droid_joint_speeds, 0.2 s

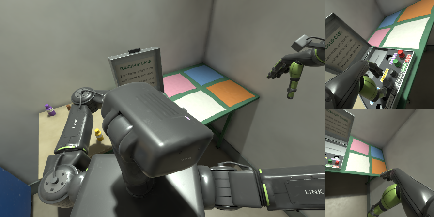R joints 24 117 20 91 117 -94 10, 315 -451 1197, 0 0 -100, 100 0 0, 96, tips 15 -12 123, 21 106 124, 4 106 125, -13 107 122, -28 104 102. L joints 99 11 -88 115 62 -97 100, 407 -51 903, 2 0 -100, -100 4 -2, 35, tips 15 -22 124, 24 -72 125, 6 -72 126, -10 -40 66, -21 -39 60. Torso joints 290. Base. Camera -129 -58 1497, 73 1 -68, 1 -100 -1

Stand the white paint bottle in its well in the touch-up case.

[0.00, 0.00, 0.00, 0.00, 0.00, 0.00, 0.00, 0.00, 0.000, 0.000, 0.000, 0.000, 0.000, 0.000, 0.000, 0.000, 0.000, 0.000, 0.000, 0.000, 0.000, 0.000, 0.000, 0.07, 0.19, 0.10, 0.14, 0.11, -0.04, -0.07, 0.63, 0.000, 0.000, 0.000, 0.000, 0.000, 0.000, 0.000, 0.000, 0.000, 0.000, 0.000, 0.000, 0.000, 0.000, 0.000, 0.000, 0.000, 0.000, 0.00]
